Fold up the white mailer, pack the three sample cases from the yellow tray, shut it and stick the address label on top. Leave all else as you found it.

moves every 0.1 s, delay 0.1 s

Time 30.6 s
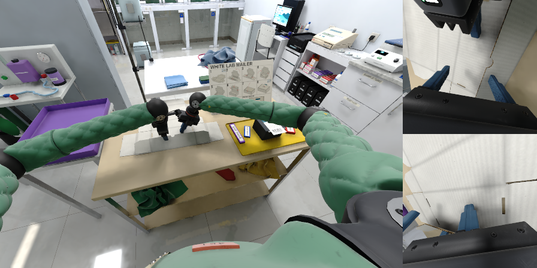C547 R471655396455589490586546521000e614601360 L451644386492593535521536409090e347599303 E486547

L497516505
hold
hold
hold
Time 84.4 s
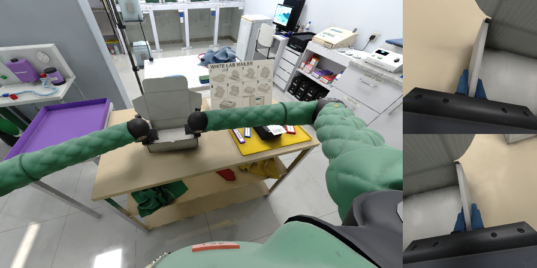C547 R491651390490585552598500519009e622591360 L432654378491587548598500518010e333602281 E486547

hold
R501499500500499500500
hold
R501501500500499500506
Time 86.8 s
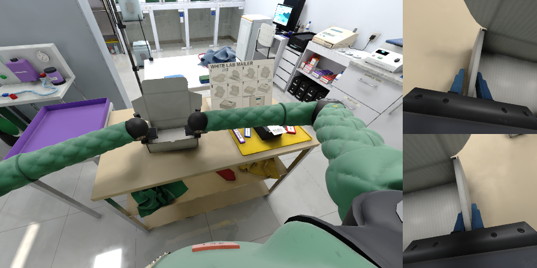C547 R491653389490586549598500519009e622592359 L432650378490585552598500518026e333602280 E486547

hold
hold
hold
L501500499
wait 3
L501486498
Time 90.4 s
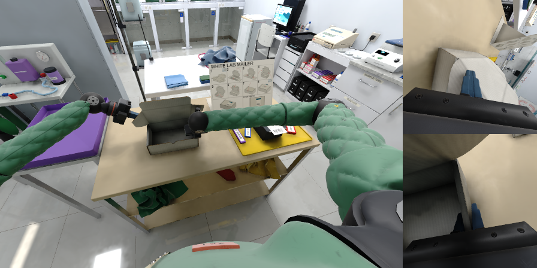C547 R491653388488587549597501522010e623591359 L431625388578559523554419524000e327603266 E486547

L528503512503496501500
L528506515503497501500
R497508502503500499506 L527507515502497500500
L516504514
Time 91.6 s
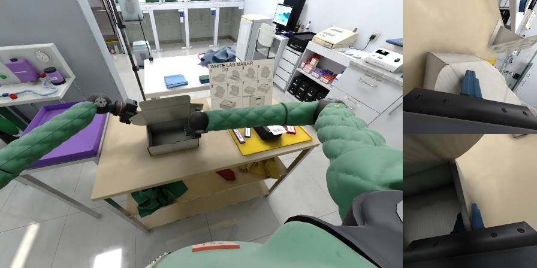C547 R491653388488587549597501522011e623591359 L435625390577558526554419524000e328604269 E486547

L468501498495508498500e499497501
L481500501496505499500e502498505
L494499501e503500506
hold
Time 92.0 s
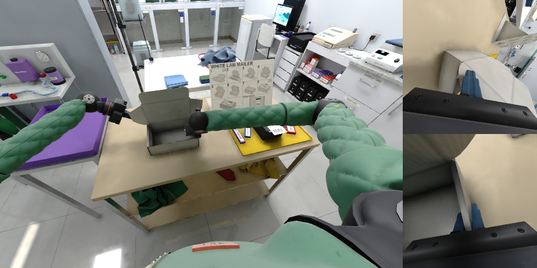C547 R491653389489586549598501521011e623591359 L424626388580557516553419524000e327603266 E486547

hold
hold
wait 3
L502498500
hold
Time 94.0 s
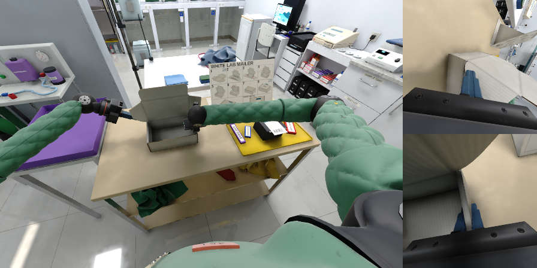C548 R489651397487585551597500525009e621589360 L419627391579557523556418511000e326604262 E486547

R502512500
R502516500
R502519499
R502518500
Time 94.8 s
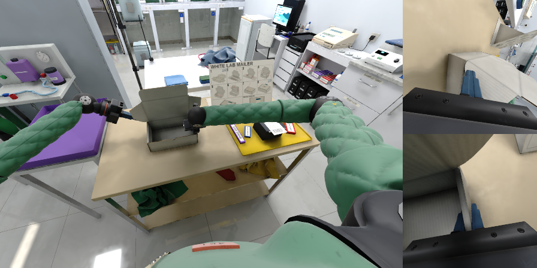C547 R489653398487586550597500525009e620590361 L419627392579557523556418511000e326604264 E486547

L502501489512496503500
L502501486515495503500
L504501486515496503500
L510502485512496503500
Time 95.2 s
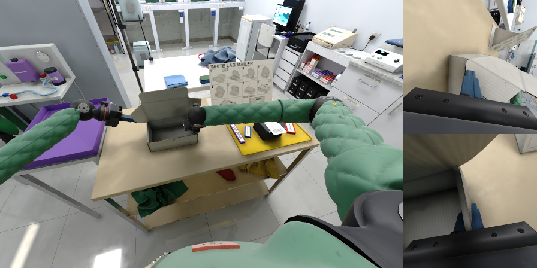C547 R488653398487586550597500526009e620590361 L419628388575555536559419501000e323604256 E486547

L516503485509496502500e496501486
L521503489505496500500e499502495
Re497506500 L522501494502497499500
L521498499498497498500
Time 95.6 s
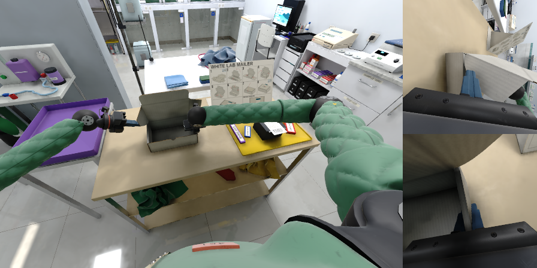C547 R488653398487586550597500526009e621590361 L425629383571552547561421495000e321604250 E486547

L519496502495497498500
L513496502
L506498501498500499500
hold
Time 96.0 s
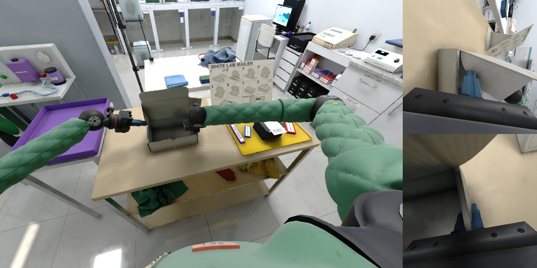C547 R488653398486586549597500526009e620589361 L431628384571553547559420501000e322605253 E486547

hold
hold
L509497502499498500500
L515496506498496499500
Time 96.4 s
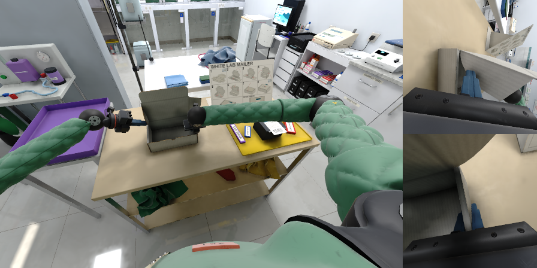C547 R488653398487586549597500526009e620589361 L431628384571552547559419501000e323605253 E486547

L518495513496495499500
L517496518495495498500
L515497522494496498500
L512499522493496498500
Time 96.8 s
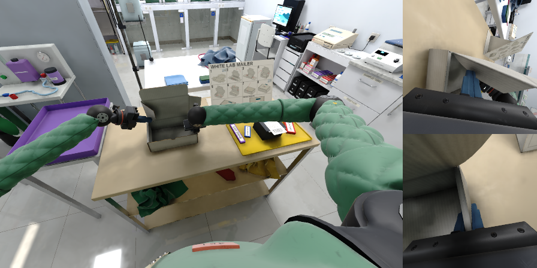C547 R488653398487586549597500526009e620589361 L437627390569554549557418510000e326607260 E486547

L508498519495498499500
L505499512497499499500
L503499506
hold
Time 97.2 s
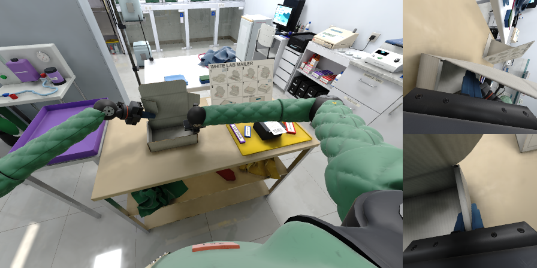C547 R488653398488586549597500525009e620589361 L439627396569555547554418517000e329608268 E486547

hold
hold
L500498504
L499497509
L499497511
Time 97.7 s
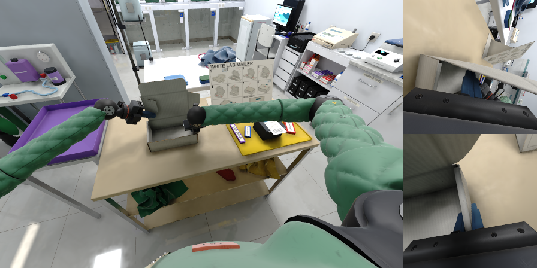C547 R488653398488586549597500525009e620589361 L439627398569555547554418517000e330608269 E486547

L498498510
L499499506
L500499501
L502500491498501500500
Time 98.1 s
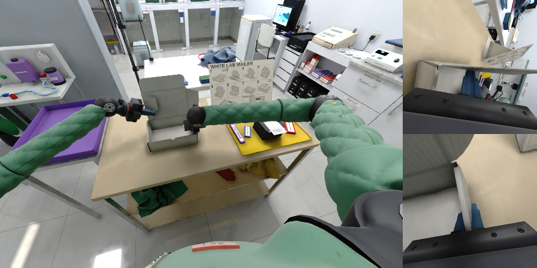C547 R488653398488586549597500525009e620589361 L438626401569555547554418517000e331608271 E486547

L502500482497502500500e496496495
L497500475500503500500
L489501473503505501500
L481502474503506501500
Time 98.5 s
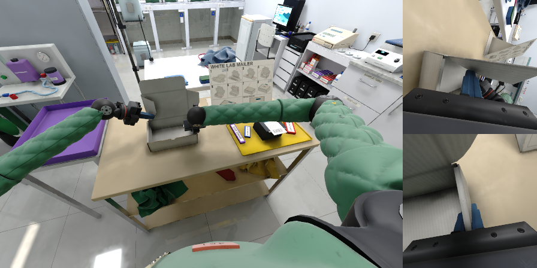C547 R488653398488586549597500525009e620589361 L437627393570556544555418516000e328607267 E486547

L475501480501507500500
L471500490498507500500
L471499498496507500500
L482499501
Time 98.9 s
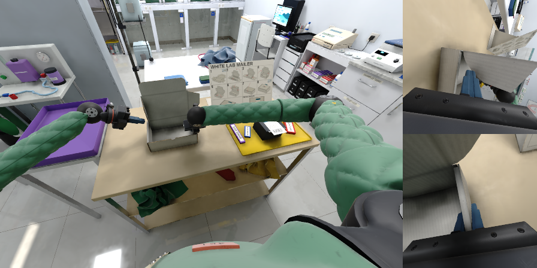C547 R489653398488586549597499525009e620589362 L426627386574556537557418511000e324605257 E486547

hold
hold
L502499499500500500500
R501512501503500501519 L500497499501501500500
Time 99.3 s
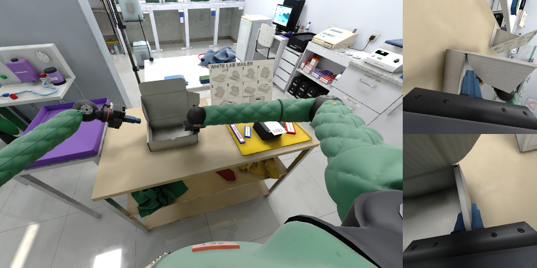C547 R489653398488586549597500525009e620589361 L423627387575557534557418511000e323605256 E486547

R501504501 L494488498506507504500
R501497501 L489478497511514507500
R501495502 L487471497513517509500e498488509
L488468497514517509500
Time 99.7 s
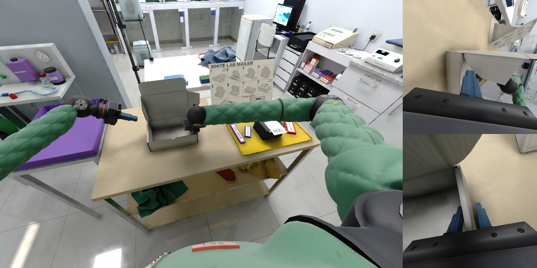C548 R489652398488586549597500525028e620589361 L420622385576558530562422494000e323603255 E486547

L490469497514517509500
R502495498 L492468498514518509540
R502483497 L495469501514517509540
R502468496 L498469503514517509540
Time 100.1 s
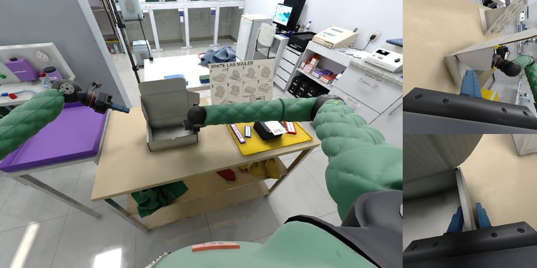C548 R489651397487585551597500525028e621588360 L415608384574562524566435463000e322597258 E486547

R506452494 L501469505514517509535
R513444492499501500500 L504468506513517509500e508489528
R532451492495504500500 L507469507514517509500
R549466493491507500522 L509470508514517509500
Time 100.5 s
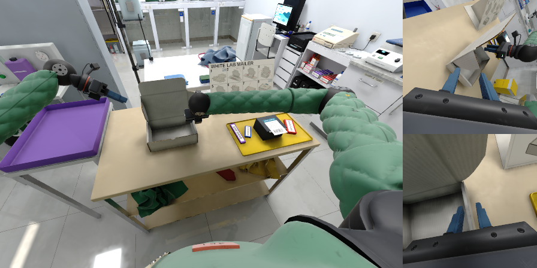C548 R493631395488586550597500524028e624580360 L415596387571568518561454435045e323593266 E486547

R561480494487510500500 L511471510514517509500
R565488495485512500500 L511471511514517510500
R566495497484512500500 L511472510514517509500
R565499498485512499500 L511473510513517509500
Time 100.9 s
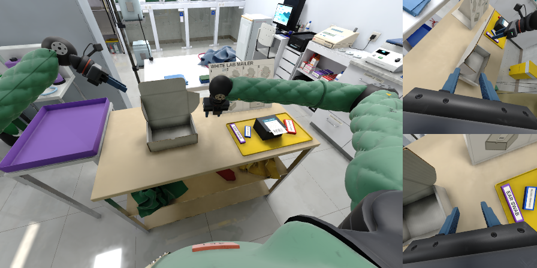C548 R517623393494593535600503509050e642572350 L419584391566574516546477414045e326588277 E486547

R566503499484512499500e536488468 L511472510514517509500
R565507500484512499500 L510473509513516508500
R564508501485512499500 L505483505508510505500
R563508500485512499500 L502493501
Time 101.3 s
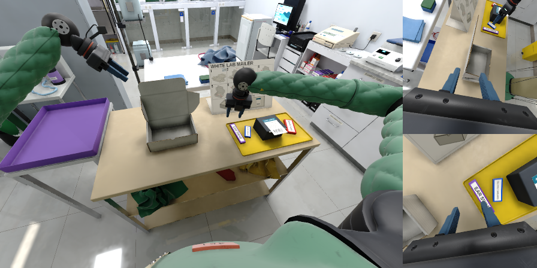C548 R545625393499599514600502491050e659567335 L423573396560578515526499403045e331582287 E486547

R552506500489508500500
R541504500494505500500
R522502499
R507500499499501499500
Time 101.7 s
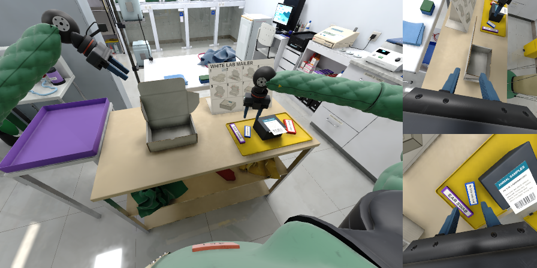C548 R565628394499600500598501480050e669564322 L423573396560579515525500403045e331582289 E486547

hold
hold
hold
hold
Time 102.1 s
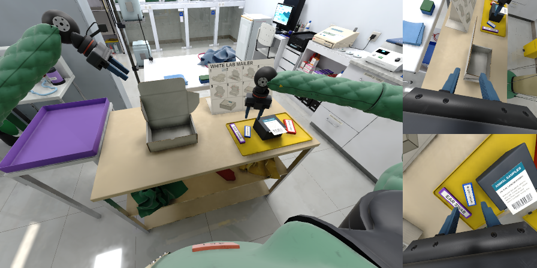C548 R566628394500600499598500480050e670564322 L423573396560579515525500403045e332582289 E486547

R499498498 L499498497
R498498498 L497498497
L497498497
R499498499
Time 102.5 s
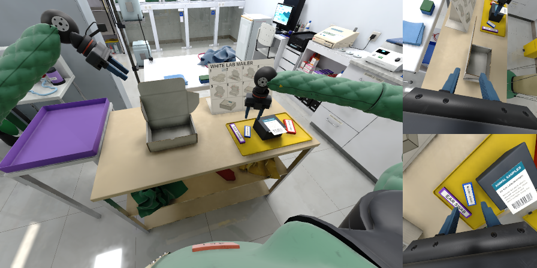C548 R566628394500600500598500480050e669564322 L423572396560579515525500403045e331582289 E486547

hold
hold
R499521498500500500503
R499542498
R500547499e493512508
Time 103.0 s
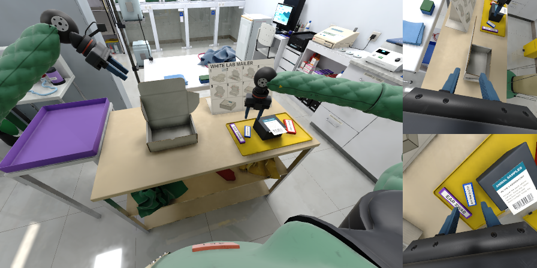C548 R566631394500600499598500480052e669565322 L423572396560579515525500403045e331582288 E486547

R500539499501500500500e493512507
R499528499e495509506
R499520498e494509506 Le502498504
R500512499
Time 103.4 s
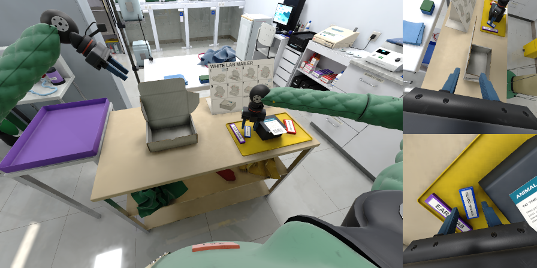C548 R566649393500600500598500480053e668569323 L423572395560579515525500403045e331582288 E486547

R500508498
R500504499
R499502499
hold
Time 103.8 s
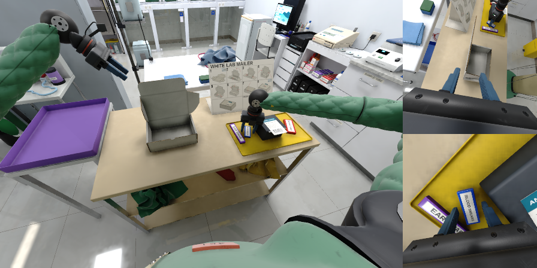C548 R566654393500600500598500480053e668571323 L423572395560579515525500403045e331581288 E486547

hold
R500498499500500500474
hold
hold
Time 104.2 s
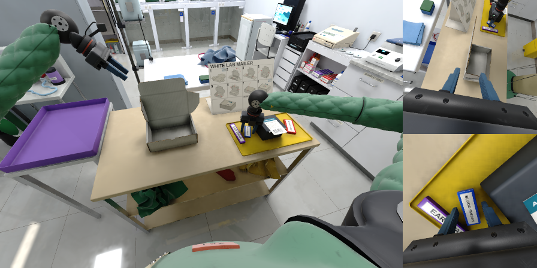C548 R566654393500600500598500480053e668571323 L423572395560579515525500403045e331581288 E486547

hold
hold
hold
R499486499500500500493
R499472499500500500504
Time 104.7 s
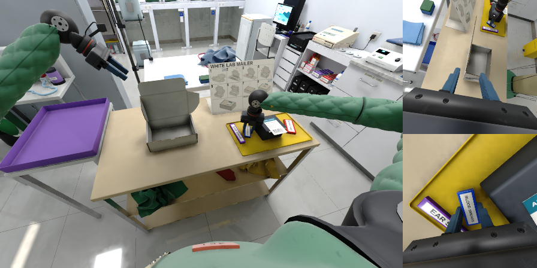C548 R566654393500600500598500480033e668571323 L423572396560579515525500403045e331581288 E486547

R500454499
R498441498500499500500
R493436498500494500500
R485441498500489500500e490489515
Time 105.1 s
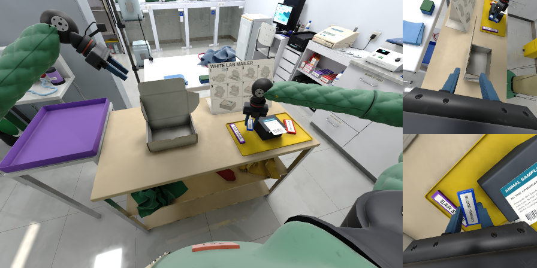C548 R566637393500600500598500481033e669567321 L423572395560579515525500403045e331581288 E486547

R466454498500487500500e479493529
R449471497500486500500
R438487496500486499500
R436496496500486500500
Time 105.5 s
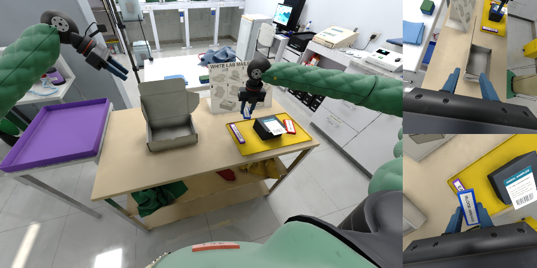C548 R553618393500600500600500498033e663563331 L423573396560579515525500403045e331581288 E486547

R436500496500486500500
R437500496500487500500e450508544
R436499495500489500500e446507543
R435499495500492501500e446508539
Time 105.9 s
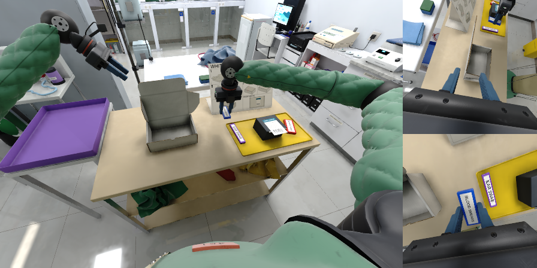C548 R526618391500600500598500518033e645567348 L423573395560579515525500403045e331581288 E486547

R436499495e443508536
R435499495
R436499494501500500500
R437499494
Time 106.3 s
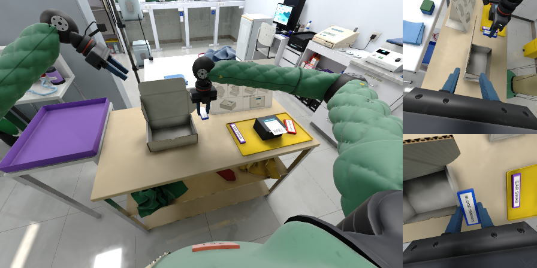C548 R499618389500600499597500525033e622569363 L423572395560579515525500403045e331581288 E486547

R437498494
R438498494
R438500494
R441506495
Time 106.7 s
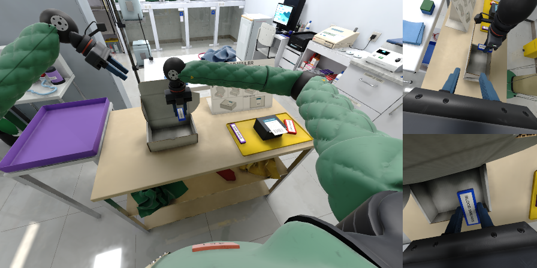C548 R472618387500600500597500525033e597571373 L423572395560579515525500403045e332580288 E486547

R449522496
R462538498
R480548499
R494549500
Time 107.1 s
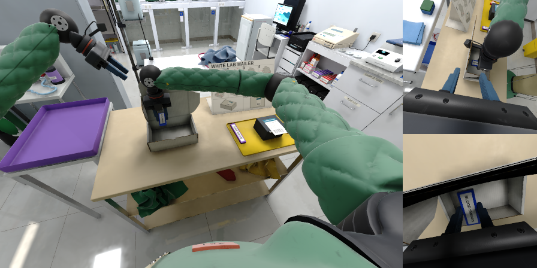C548 R450627386501600500597499525033e576576377 L423572395560579515525500403045e332580288 E486547

R502544501
R502537500
R501526500
R501520500
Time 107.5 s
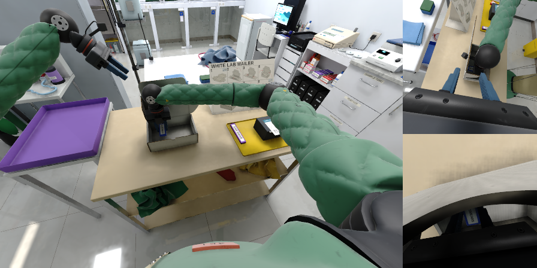C548 R448646386500600500597500525033e574585375 L424572395560579515525500403045e332580288 E486547

R501512500
R501509499
R501504499
R501502499500500500514
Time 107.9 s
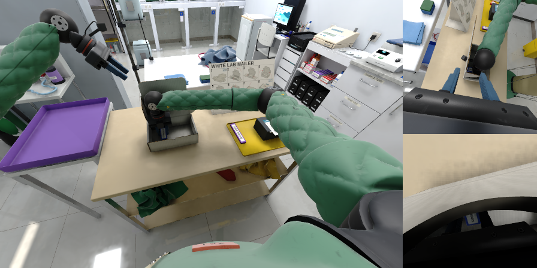C548 R448653386500600500597500525033e574588374 L423572395560579515525500403045e332580288 E486547

R501499500500500500506
hold
hold
R501499499
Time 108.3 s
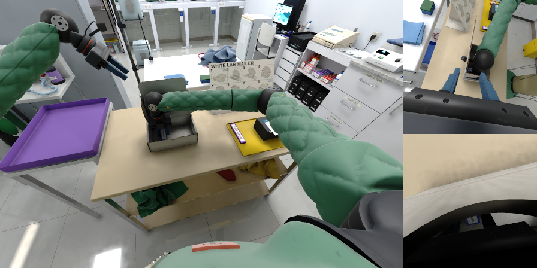C548 R448654386500600500597500525039e574589374 L424572395560579515525500403045e332580288 E486547

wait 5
R502498500
R503498500
hold
hold
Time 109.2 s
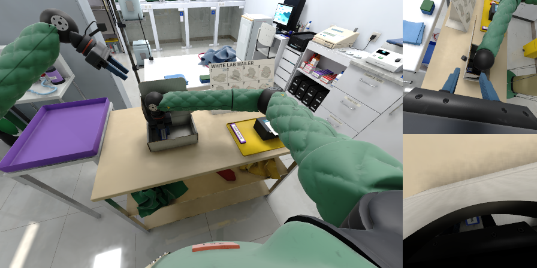C548 R449654387500600500597500525039e574589374 L424572395560579515525500403045e332580288 E486547

R501499499
R501497499
R501485499
R501470499
R501452498
R503441498
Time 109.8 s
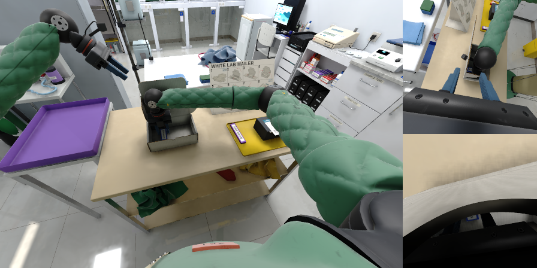C548 R449648386500600500597500525039e575586375 L424572395560579515525500403045e332580288 E486547

R512436499
R525443499
R543459502
R558478504
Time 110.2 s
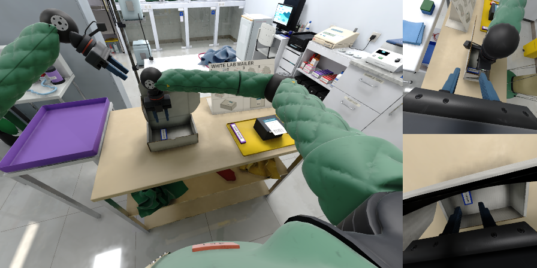C548 R453624386500600500597500525039e580574377 L424572395560579515525500403045e332580288 E486547

R566492504
R567497504
R567499504
R566500504500500500525
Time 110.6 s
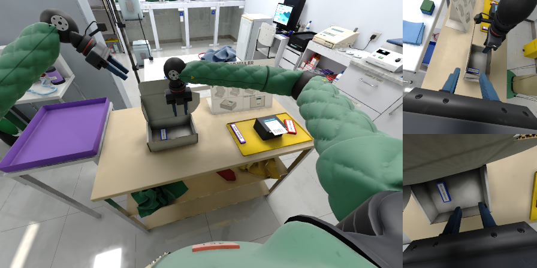C548 R479618388500600501597500525039e604571371 L423572395560579515525500403045e332580288 E486547

R567500504500501500500
R567501504499503500500
R566502504499505499500e550495470
R567503505500506499500
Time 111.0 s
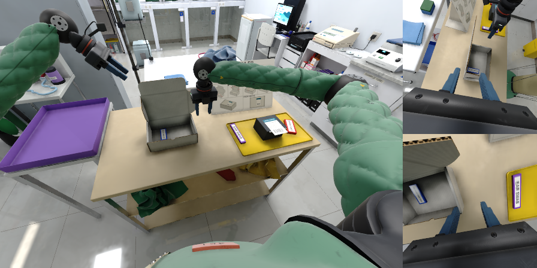C548 R506618390499600500597501524060e629570359 L423572395560579515525500403045e331581288 E486547

R565503505500507500500
R566504506500508500500 L500499499
R566504506500507499500
R566504505500507499500
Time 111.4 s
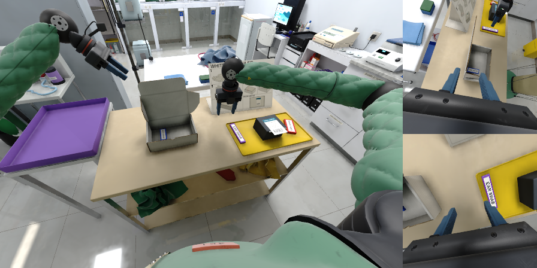C548 R534620393499600500599501514064e651567343 L423572395560579515525500403045e331580288 E486547

R566504505500507500500e534493462
R565504505500508500500e531490463
R566504505500508499500
R565504506500507500500
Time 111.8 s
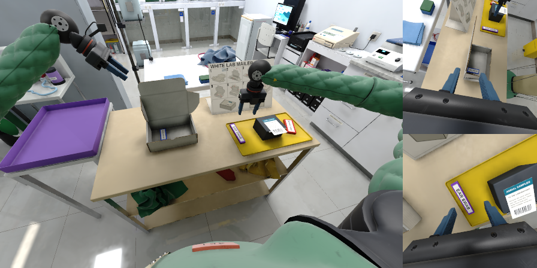C548 R562623396499600500600501503064e667563325 L423572395560579515525500403045e331581288 E486547

R565504506500507500500
R564504505500507500500
R564503505500507499500
R564503505500507499500
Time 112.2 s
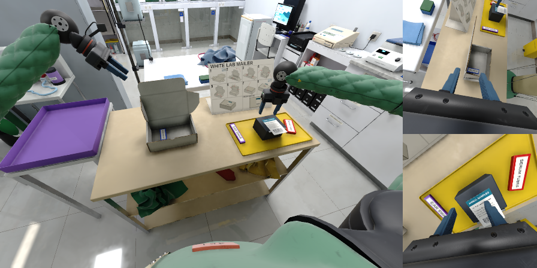C548 R589625399499600500600501492064e678560308 L423572396560579515525500403045e331581288 E486547

R565503506500507499500
R564504505500506500500
R554503504501504500500
R542501503
